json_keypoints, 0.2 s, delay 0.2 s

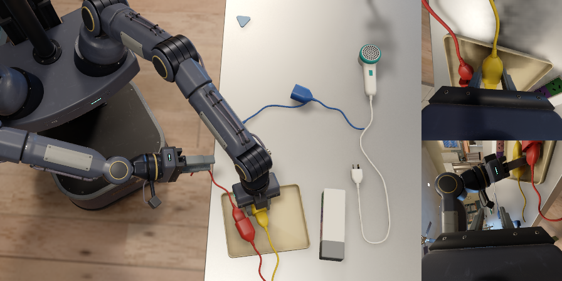R 592 231 160, 32 90 -29, -9 -28 -96, 35. L 723 303 23, 24 -4 -97, 20 98 1, 39. Camera 997 73 1401, -34 15 -93, 49 87 -4
{"right": {"points": [553.3, 123.1, 195.3, 594.1, 238.8, 186.1, 589.1, 223.5, 133.7]}, "left": {"points": [694.7, 308.2, 138.9, 729.5, 332.2, 22.8, 717.4, 274.2, 22.3]}}

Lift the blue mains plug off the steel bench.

{"right": {"points": [553.6, 123.0, 195.1, 594.4, 238.7, 185.9, 589.3, 223.4, 133.6]}, "left": {"points": [694.2, 308.1, 138.8, 730.6, 339.4, 22.7, 715.4, 266.7, 22.1]}}
